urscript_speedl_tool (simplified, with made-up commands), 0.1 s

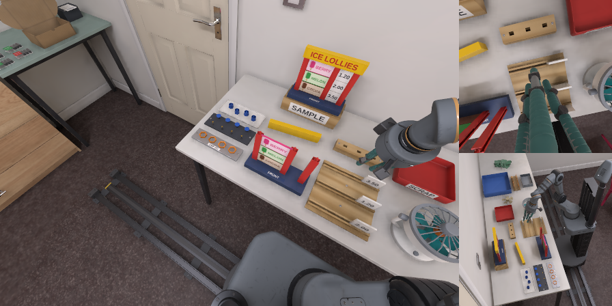R 441 523 305, 17 95 27, 99 -16 -6, 30. Base. Camera 670, 0 84 54, 100 0 0

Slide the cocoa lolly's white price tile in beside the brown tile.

speedl(in_tool([-0.053, 0.177, 0.096, -0.18, 0.20, 0.06]), a=5)
rq_move(196)
set_base([0.000, 0.000, 0.00])
